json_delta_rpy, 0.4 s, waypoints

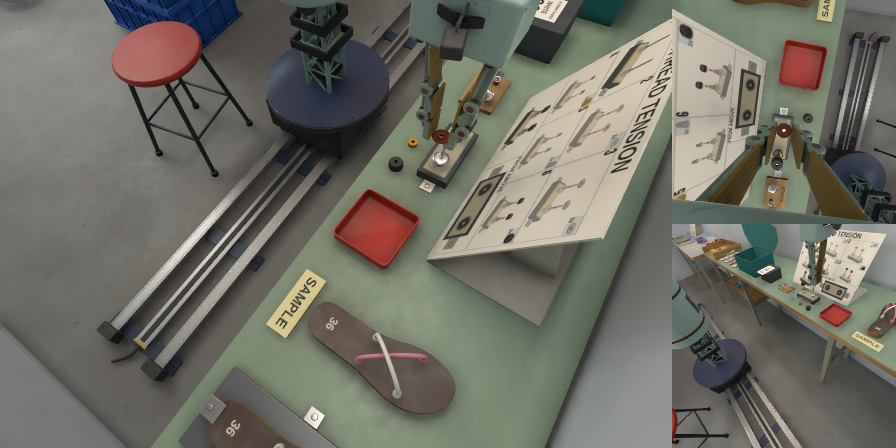R 666 -532 896, 0 -1 -100, -100 0 0, 29. Camera 792 -948 1381, -31 34 -89, 82 56 -7

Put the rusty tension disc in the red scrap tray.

{"arm": {"position": {"x": -17.1, "y": -91.0, "z": 5.7}, "rotation": {"roll": 0.3, "pitch": 0.1, "yaw": 0.0}, "grip": 0.13}}
